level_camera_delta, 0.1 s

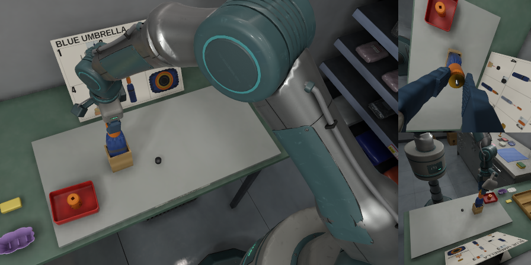R -160 732 479, -8 98 18, -42 -20 89, 29. Base. Camera 1015, 10 85 52, 99 -12 0

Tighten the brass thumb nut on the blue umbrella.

R505503501501543499472 B500500500
